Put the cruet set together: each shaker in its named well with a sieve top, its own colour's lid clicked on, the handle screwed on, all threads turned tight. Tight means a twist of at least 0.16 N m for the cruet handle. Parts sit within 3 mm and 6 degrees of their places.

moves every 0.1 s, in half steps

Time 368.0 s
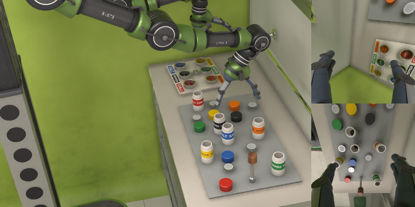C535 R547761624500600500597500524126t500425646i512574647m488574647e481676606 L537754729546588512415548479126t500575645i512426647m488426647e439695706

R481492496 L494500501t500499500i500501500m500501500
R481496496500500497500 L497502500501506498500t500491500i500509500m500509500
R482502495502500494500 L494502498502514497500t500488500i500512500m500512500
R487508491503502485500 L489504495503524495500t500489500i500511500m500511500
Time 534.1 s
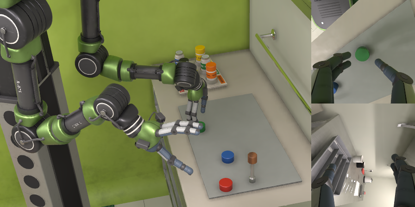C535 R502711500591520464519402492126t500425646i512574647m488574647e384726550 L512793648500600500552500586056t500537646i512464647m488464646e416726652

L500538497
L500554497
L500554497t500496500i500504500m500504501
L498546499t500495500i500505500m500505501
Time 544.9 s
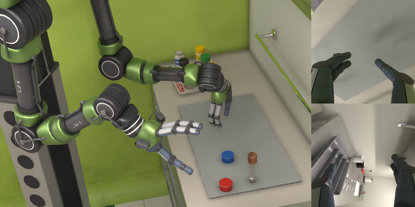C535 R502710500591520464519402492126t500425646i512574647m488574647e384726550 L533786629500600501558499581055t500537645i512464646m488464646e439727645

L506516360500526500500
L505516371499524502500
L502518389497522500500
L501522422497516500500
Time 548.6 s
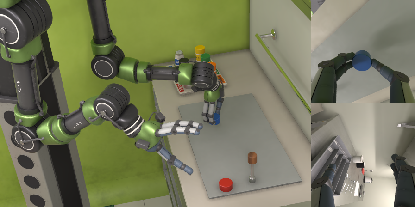C535 R502710500591520464519402492126t500425646i512574647m488574647e384726550 L526791645499600499552502586034t500525643i512473646m488473647e431727648

L469478637500476500500
L469478637500476500500
L471478639500474500500
L471478639502474501500
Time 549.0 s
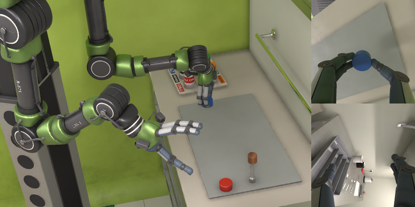C535 R502710500591520464519402492126t500425646i512574647m488574647e384726550 L521787668499600497539503592034t500525643i512473646m488473647e425727648

L471478639502474501500
L471478639502476501500t500459477
L471478639503476500500
L471478639501476498500
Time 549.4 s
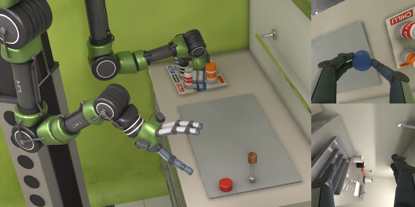C535 R502710500591520464519402492126t500425646i512574647m488574647e384726550 L517783691499600497525503597034t500525643i512473646m488473647e427727647

L471478639501476498500
L471476639500476500500
L471476639502476501500
L473476640502474501500
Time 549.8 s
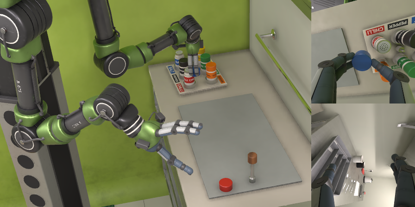C535 R502710500591520464519402492126t500425646i512574647m488574647e384726550 L513780715500600496511504599034t500525643i512473646m488473647e434727650

L471478639502474501500
L471476639500474500500
L469476637500476500500
L469476637500476500500
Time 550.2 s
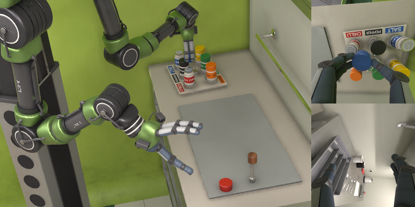C535 R502710500591520464519402492126t500425646i512574647m488574647e384726550 L508776738501600496497504600034t500525643i512473646m488473647e443726659

L469476637502476501500
L472480630502478501500
L474484616502480501500
L477494592500484500500
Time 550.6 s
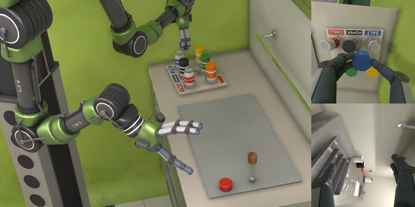C535 R502710500591520464519402492126t500425646i512574647m488574647e384726550 L504773760500600496484504599034t500525643i512473646m488473647e450722673

L484506562501488498500t500460478m500540480
L489512534
L494510513503496500500
hold
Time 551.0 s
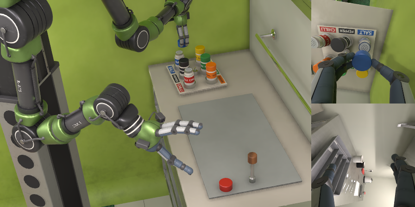C535 R502710500591520464519402492126t500425646i512574647m488574647e384726550 L503774766501600496480504598034t500525643i512474646m488473646e453720679

hold
hold
hold
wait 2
L482512497
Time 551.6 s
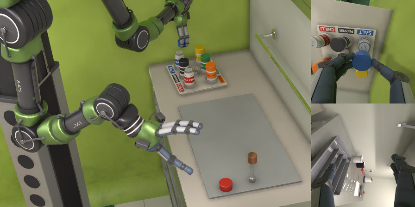C535 R502710500591520464519402492126t500425646i512574647m488574647e384726550 L503774766501600497480503598034t500525643i512474646m488473646e453720678

L471524497
L466534496
L471536497
L482532497
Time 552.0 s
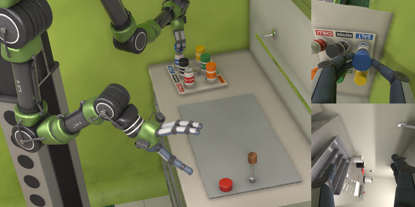C535 R502710500591520464519402492126t500425646i512574647m488574647e384726550 L499780766501600497480504598034t500525643i512474646m488473646e450721677

L490528498
L497522498t500460479i500539481
L497522498
L497520498
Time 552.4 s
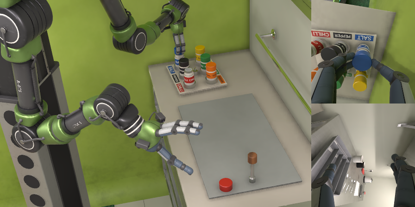C535 R502711500591520464519402492126t500425646i512574647m488574647e384726550 L498784766501600497480504598034t500525643i512474646m488474646e450721677

L497518498
L497512498
hold
hold
hold
